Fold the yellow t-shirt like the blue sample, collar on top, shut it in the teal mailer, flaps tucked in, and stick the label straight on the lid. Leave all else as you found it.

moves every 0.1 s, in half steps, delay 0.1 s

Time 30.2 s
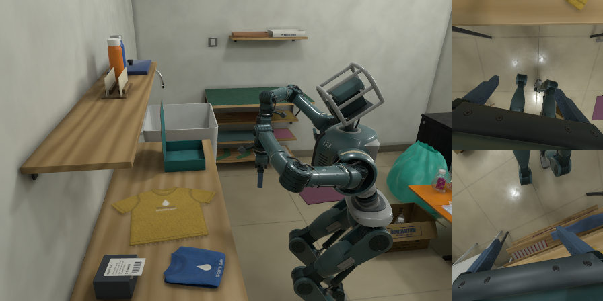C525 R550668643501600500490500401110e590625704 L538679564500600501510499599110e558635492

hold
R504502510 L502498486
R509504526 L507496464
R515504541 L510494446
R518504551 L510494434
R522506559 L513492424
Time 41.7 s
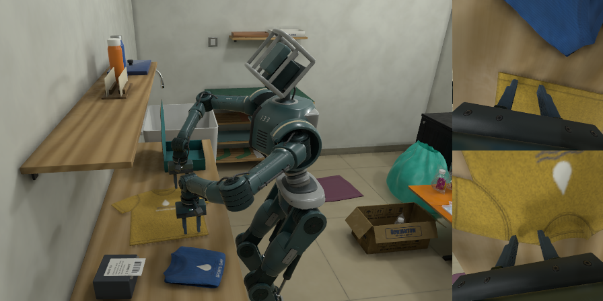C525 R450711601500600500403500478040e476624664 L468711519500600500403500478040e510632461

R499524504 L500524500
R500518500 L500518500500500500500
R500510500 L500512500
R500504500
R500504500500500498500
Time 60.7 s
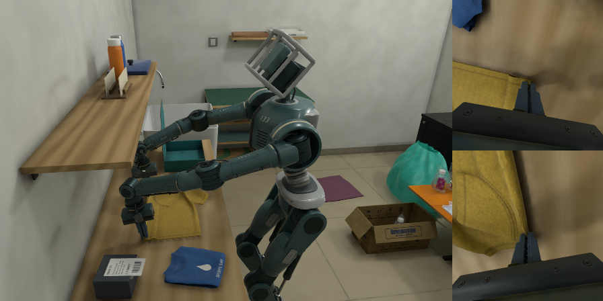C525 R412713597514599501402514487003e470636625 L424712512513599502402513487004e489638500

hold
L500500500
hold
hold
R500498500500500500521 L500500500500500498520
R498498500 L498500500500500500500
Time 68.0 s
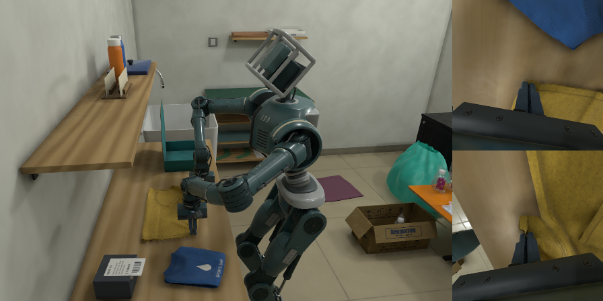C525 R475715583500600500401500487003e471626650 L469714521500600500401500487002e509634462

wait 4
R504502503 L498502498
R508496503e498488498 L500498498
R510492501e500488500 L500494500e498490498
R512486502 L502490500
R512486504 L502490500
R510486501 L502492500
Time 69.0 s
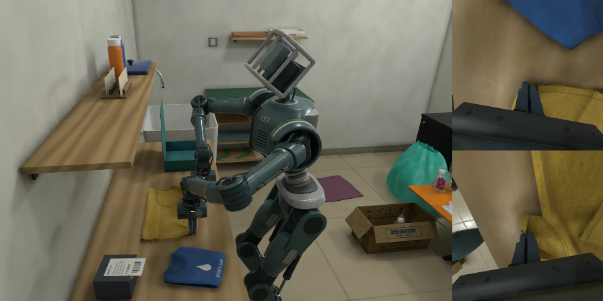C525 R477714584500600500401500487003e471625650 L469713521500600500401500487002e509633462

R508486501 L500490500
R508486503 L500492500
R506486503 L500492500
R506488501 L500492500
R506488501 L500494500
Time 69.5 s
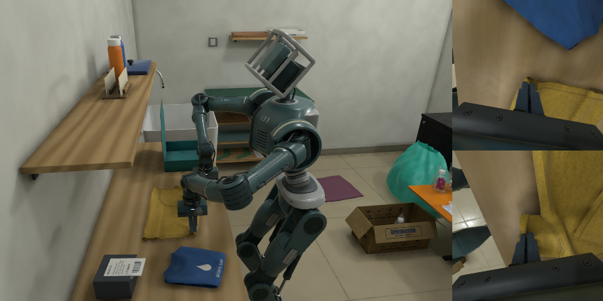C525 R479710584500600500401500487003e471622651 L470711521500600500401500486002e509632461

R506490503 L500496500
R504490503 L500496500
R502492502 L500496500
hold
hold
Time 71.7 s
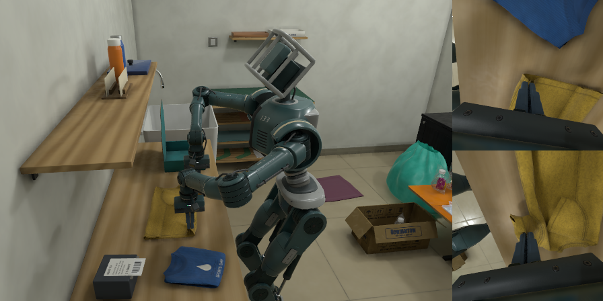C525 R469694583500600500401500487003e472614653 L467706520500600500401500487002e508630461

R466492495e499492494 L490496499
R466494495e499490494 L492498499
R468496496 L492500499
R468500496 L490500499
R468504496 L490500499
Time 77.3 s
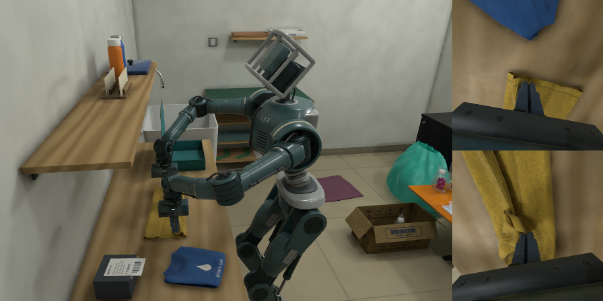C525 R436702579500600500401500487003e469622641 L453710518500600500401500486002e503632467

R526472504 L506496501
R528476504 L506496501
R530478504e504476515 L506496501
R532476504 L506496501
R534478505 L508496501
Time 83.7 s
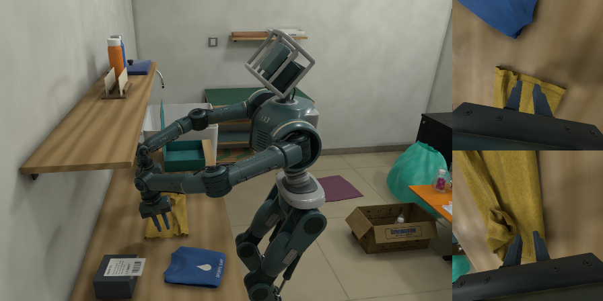C525 R425704579524597503404524487022e470631621 L442705516521598504403522487022e495633480

R498470518498500516500 L499472494498500514500
R499470520498500514500 L501472490498500514500
R501474522498500512500 L502476488498500512500
R504476529499500510500 L504476486499500508500
R507478537497502508500 L506476483499500506500
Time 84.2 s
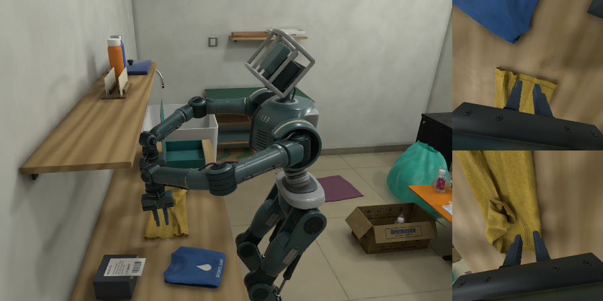C525 R425696584509600501401509486022e469621636 L442697514509600502401509487022e499627472

R511478548499500506500 L511476477499500506500
R518478557499500504500e515474565 L516476474499500506500
R522480562499500504500e519470565 L518478470499500504500
R523482564499500504500e525480570 L519478468499500504500
R523482564e527484566 L519478468499500504500
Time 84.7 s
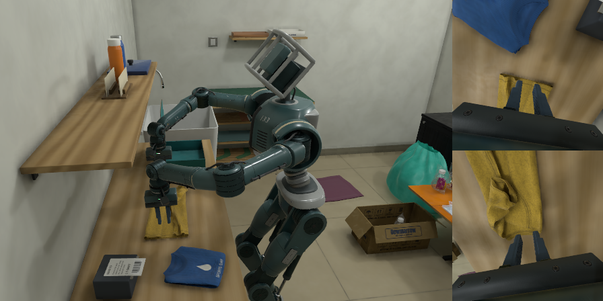C525 R429690598503600500401503487022e472615653 L446691507503600501401503487022e505623464

R522484562500500502500 L518482470
R519486551500500502500 L515484476500500502500
R517490541500500502500 L513486482500500502500
R509494523 L508492489
R501498508
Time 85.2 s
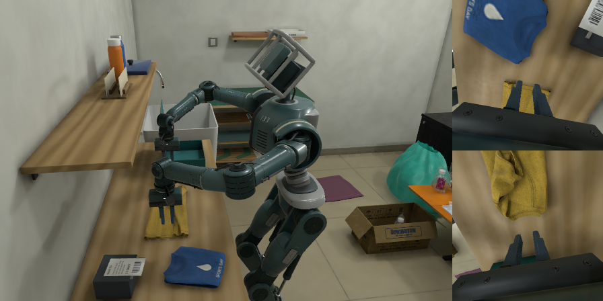C525 R435686612500600499401500487022e480611669 L450686500500600501401500487022e512621458

hold
hold
R502504488500500500518
R503508476
R503512466
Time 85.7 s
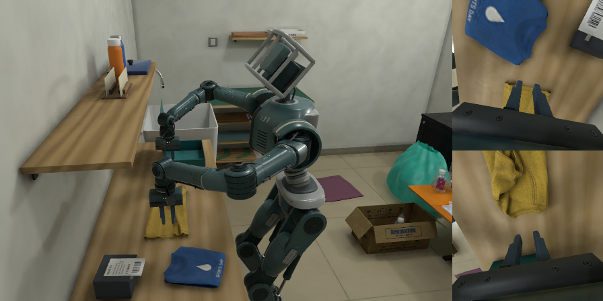C525 R435686613500600499401500487024e480611669 L450686500500600501401500487022e512620457

R504514460
R504516456
R505518452
R505518450
R505516450
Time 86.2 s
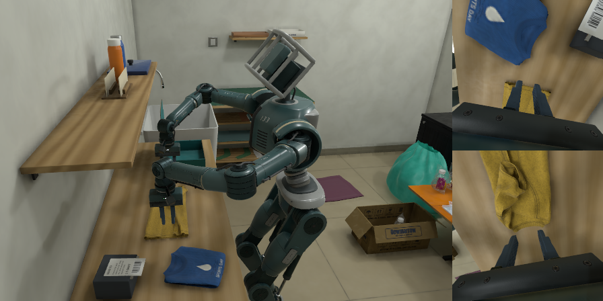C525 R436690602500600500401500487040e475613661 L450686500500600501401500487022e512621457

R505516450
R505516452
R504516456
R504516458
R503512464
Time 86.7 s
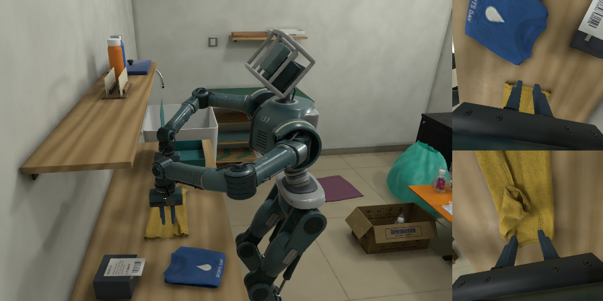C525 R437695588500600500401500487040e471616651 L450686500500600501401500487022e512621457

R504510472
R502506484
hold
hold
hold
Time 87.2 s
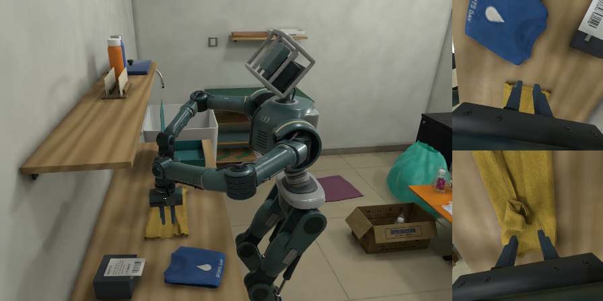C525 R438697582500600499401500487040e470618645 L450686500500600501401500487022e512621457

R500510498
R501520496e497504490
R501526496
R501528496
R501534494
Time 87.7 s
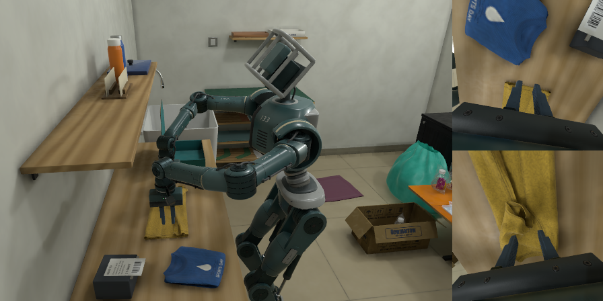C525 R438701582500600499401500487040e470619644 L450686500500600501401500487022e512620457

R501534494
R501532494
R501532494
R501528494
R501522496
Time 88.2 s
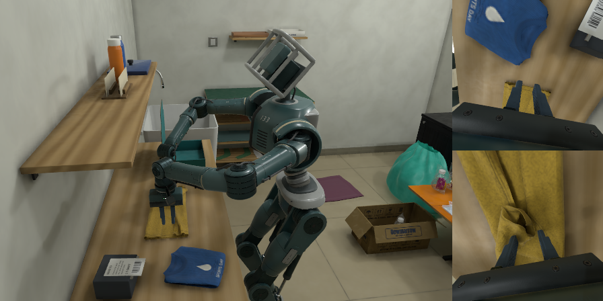C525 R438710580500600500401500487040e469624641 L450686500500600501401500487022e512620457

hold
R500502500
hold
R500500500
R500500500500500500493
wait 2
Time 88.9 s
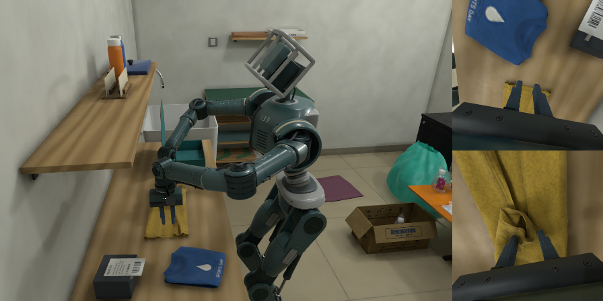C525 R438712580500600499401500487040e469626640 L450686500500600501401500487022e512620457

hold
R502500500500500500493
hold
hold
R500500500
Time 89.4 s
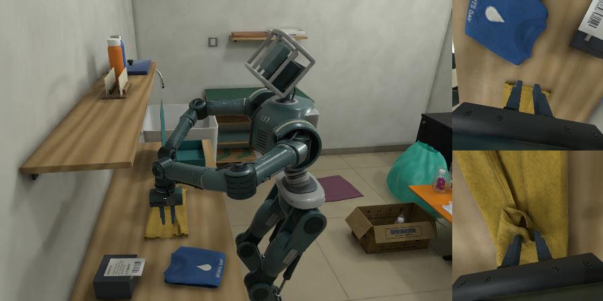C525 R439712580500600499401500487027e469626640 L450686500500600501401500487022e512620457

R500500500500500500494
hold
R502500500
hold
hold
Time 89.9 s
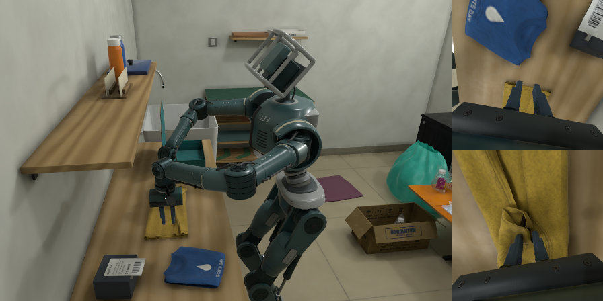C525 R439712580500600499401500487021e469626640 L450686500500600501401500487022e512620457

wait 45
R500500500500500500493
hold
hold
R502500500
hold
hold
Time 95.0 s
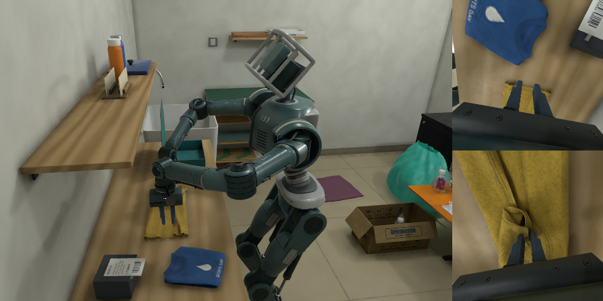C525 R439712580500600499401500487014e469626640 L450686500500600501401500487022e512620457

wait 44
R500500500500500500493
R500500500500500500493
R500500500500500500494
hold
hold
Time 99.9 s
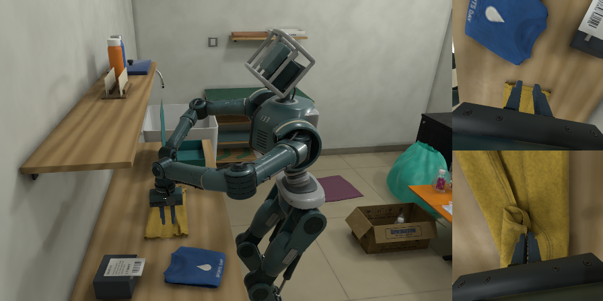C525 R439712580500600499401500487004e469626641 L450686500500600501401500487022e512620457

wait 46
R502500500
hold
hold
hold
hold
hold
hold
hold
hold
R504494501
R506486503
R508478503
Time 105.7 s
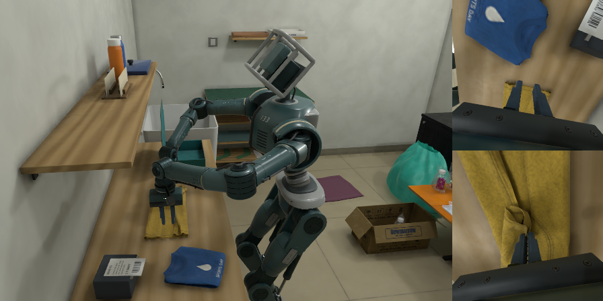C525 R440711580500600500401500487004e469625641 L450686500500600501401500487022e512620457

R510476503
R510474503
R510472503
R512472504
R514474504
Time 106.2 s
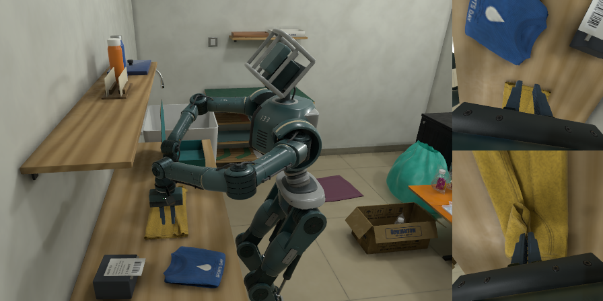C525 R442704581500600499401500487004e470621644 L450686500500600501401500487022e512620457

R514476504
R516480504
R522484505
R525484508
R531486508
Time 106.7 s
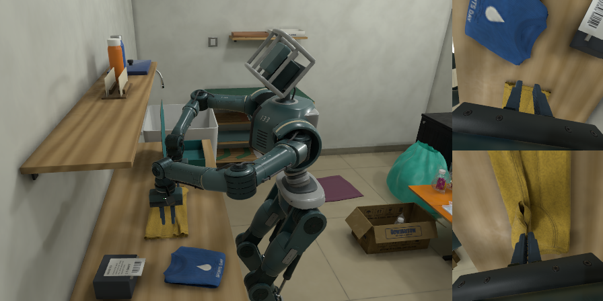C525 R447698582500600499401500487004e470617648 L450686500500600501401500487022e512620457

R537488509
R541490510e506480515
R539490508e506482515
R533490507
R527492508
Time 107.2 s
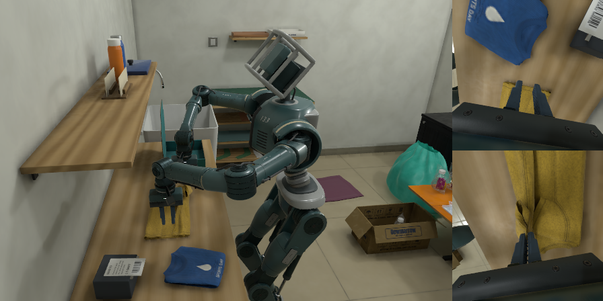C525 R457695584500600499401500487004e472613652 L450686500500600501401500487022e512621457

R516496504
hold
hold
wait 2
R502500500 L500502502500500500478
R506502501499500504500 L496502514504500501500
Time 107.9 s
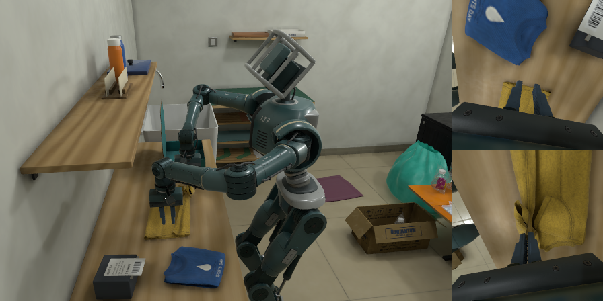C525 R460694585500600499401500487004e473613654 L450686500500600501401500487022e512621457

R510504501499500508500 L492504529508500501500
R512506504498500512500 L488506541512500502500
R512508504500500514500 L487506549514500502500
R516508504500500514500 L487506553516500502500
R518508504498500516500 L484508556516500502500
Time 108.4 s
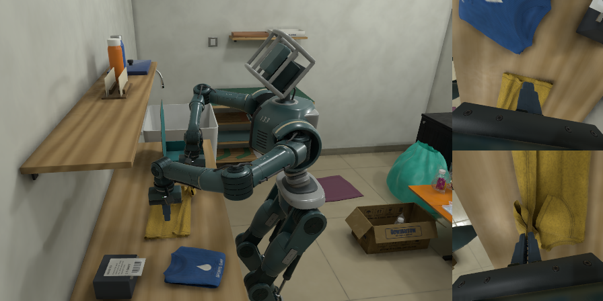C525 R463696585492600499401492487004e473612655 L448687508499600509401500487000e509623460

R517508506498500518500 L483508560516500504500
R518508504498500518500 L485508563518500504500e483510518
R520508505498500516500 L485510563518500502500
R520508505498500516500 L485508563518500502500
R518508504498500516500 L487508565518500502500
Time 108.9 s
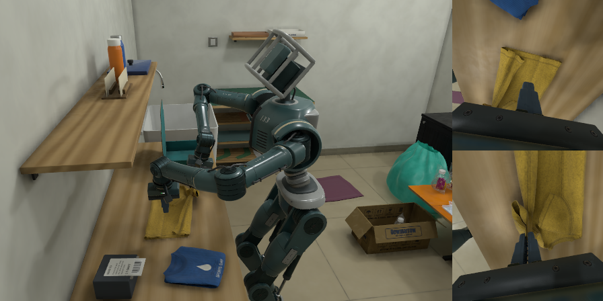C525 R468698587476597497404476487004e473612656 L444689524496597524401500487000e505626465

R516506502498500514500e497506494 L489508565516500502500
R512506502498500512500e497504494 L491510565516500502500
R510506503499500510500e497502492 L492510570516500502500
R506502503e499502494 L492510574516500502500
R504500501500500502500 L493510578516500502500
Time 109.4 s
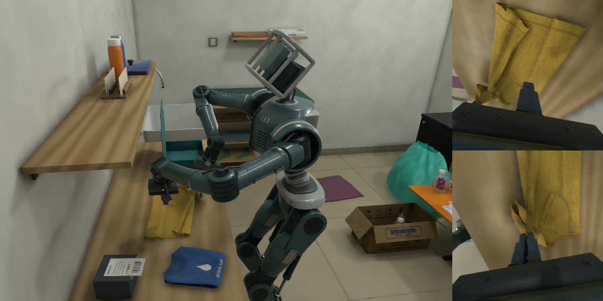C525 R471699588464593495408463488004e473614654 L441692543495592539401500487000e500631472

L495512582516500502500
R500500500 L494512584518500504500
L494512584518500504500
L497512582516500502500
L497512578514500502500
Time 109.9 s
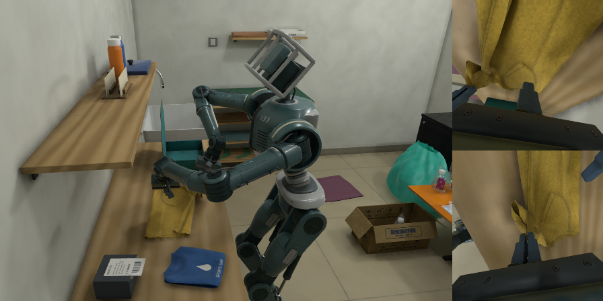C525 R472699588463593495408463488004e473614654 L439695565493585553401500487000e495638482

L496514572514500502500
L497514564512500502500
L498514556510498501500
L500516544508500501500
L499516534
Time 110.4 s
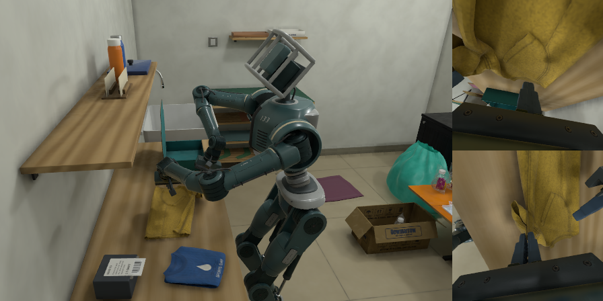C525 R472699588463593495408463488004e473614654 L438698584492578562401500487000e492645494

L501516524
L502518516
L500522512
L502522512
L502522512
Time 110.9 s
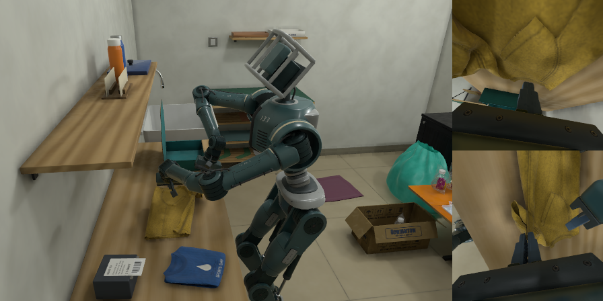C525 R472699588463593495408463488004e473614654 L438703591492577564401500487000e492648500

L501522510
L501522510
L499522508
L501520506
L501518506
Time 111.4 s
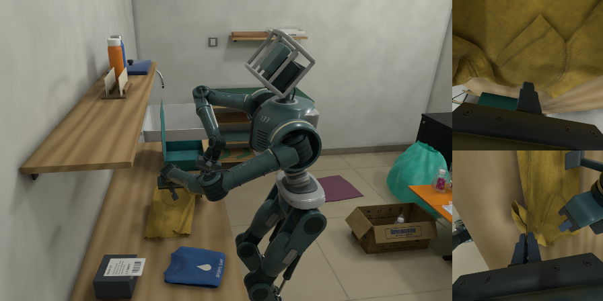C525 R472699588463593495408463488004e473614654 L439709594492577564401500487000e492651504

L501516506
L499512506
L500508502
hold
L500508500500500500500
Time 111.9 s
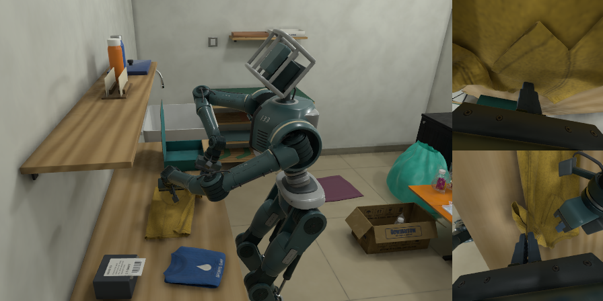C525 R472699588463593495408463488004e473614654 L439712595491576564401500487000e492653506

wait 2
R504500503
R508502503
R512502504500500502500 L502506500
R514502504
R516502504500500502500
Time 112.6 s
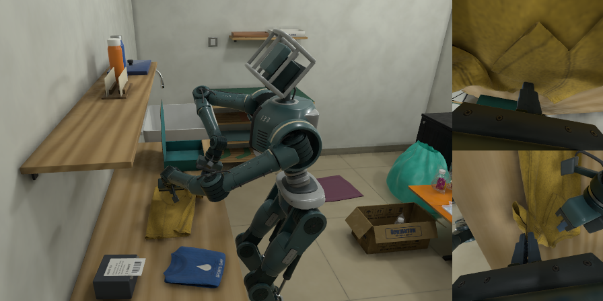C525 R473700588463593495408462488004e472615654 L439712595491576564401499487000e493653506

R515504506500500502500 L500504500
R515504506500500502500
R517502506500500502500
R518502504499500504500
R518504504
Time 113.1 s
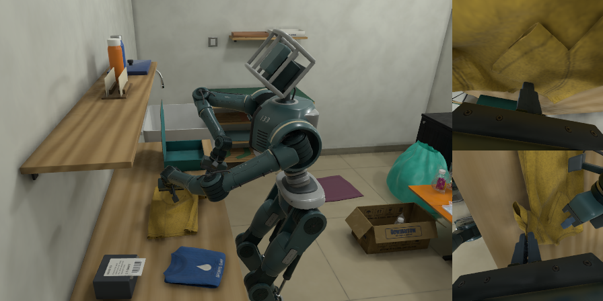C525 R477700589461592494409460488004e472617654 L439712595491576564401500487000e492653506

R516504504500500502500
R516502504
R512502504500500502500
R510502503
hold
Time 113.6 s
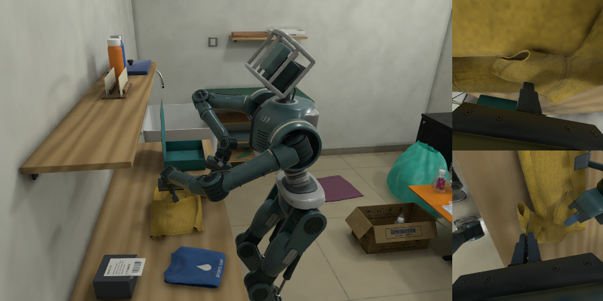C525 R482701591458591494410458488004e472619653 L439712595491576564401500487000e492653506

hold
hold
R500500500
L502504498500500500540
R500502500 L502498498
R500504500500500498500 L501488496
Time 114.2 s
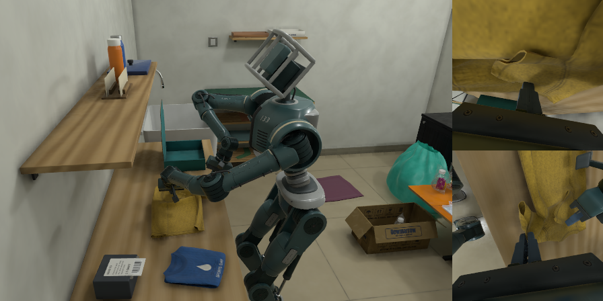C525 R483701591458591494410458488004e472619653 L439712595491576564401499487003e493653505

R498504500 L499476494
R498504500500500498500 L499466492
R498504500501500496500 L499462492
R498506500 L499462492
R498506500500500498500 L499466490
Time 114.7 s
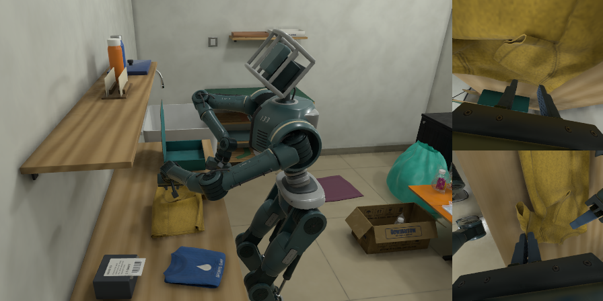C525 R482702591461592494409460488004e472620653 L439704593491576564401499487040e492650502

R498506500501500496500 L502472488
R498504500 L502478482498498500500
R498502498500500498500 L503484476
L507488463496500499500
L511490449492502499500e506476458
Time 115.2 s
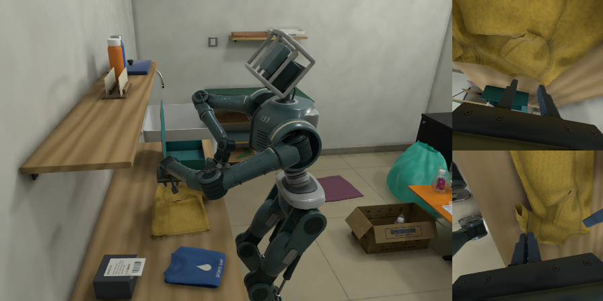C525 R482703590463593495408462488004e472620654 L439698588491577563401499486040e491645497

L515490437490500499500
L518490430488500496500
L521492424486500496500
L523494420484500498500
L524494418482500498500
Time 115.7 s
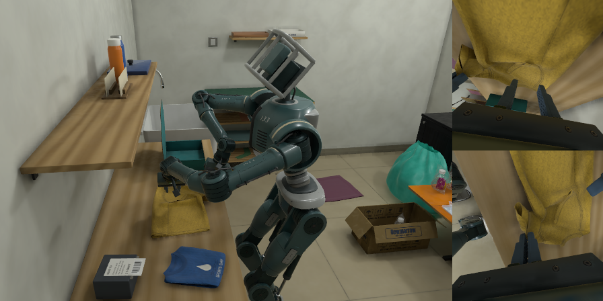C525 R482703590463593495408462488004e472620654 L444695570492584554401500486040e495639483

L526496419482500498500
L527496423484502498500
L528498429484502498500
L527498439484500498500
L525500451484500496500
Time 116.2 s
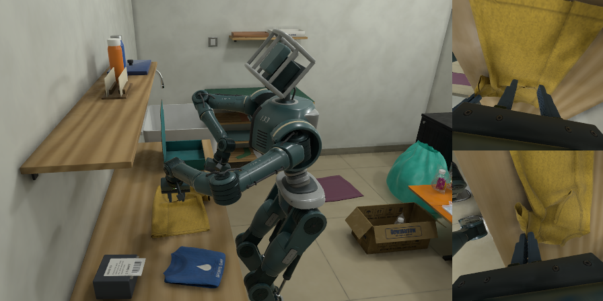C525 R482703590463593495408462488004e472620654 L451694549494591541401499487040e501633470

L524502461484500496500
L525504467484500498500
R500502500 L528506474486500498500
L526506475486500498500
L528508476484500498500
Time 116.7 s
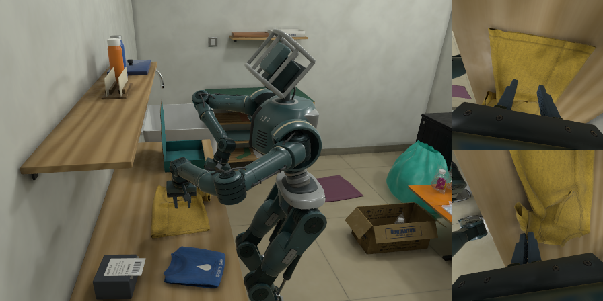C525 R482704590463593495408462488004e472620654 L459695539496596527401500487040e505629465

L527512478484500498500
L527512480486500498500e500486498
L527512480486500498500e500486498
L527512482486500498500e503494496
L527512482486500498500
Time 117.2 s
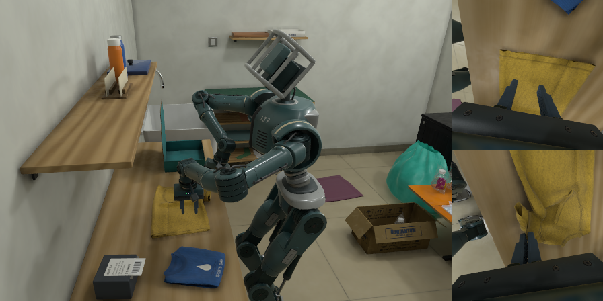C525 R482704590463593495408462488004e472620654 L466698533497599514401499487040e506626463

L525512483486500498500
R500500500 L520512485488500498500
L518510488490500499500
L518508488490500497500
L511504491
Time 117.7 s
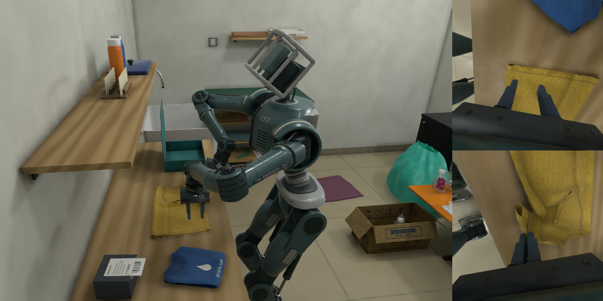C525 R482704590463593495408462488004e472620654 L472702529499600503401499487040e506626463

L505502497498500500500
hold
hold
hold
L502502500500500500497
L504508501
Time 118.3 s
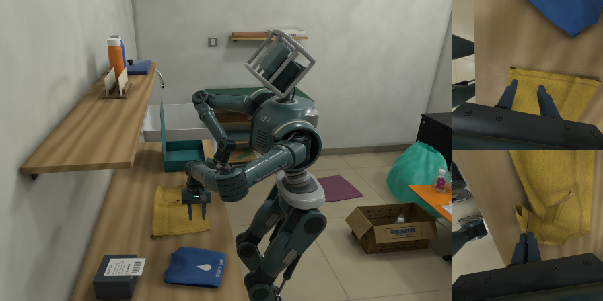C525 R482704590463593495408462488004e472620654 L473702528500600501401500487040e506626463

L508516501
L510522499
L512524500
L514528500
L514528502
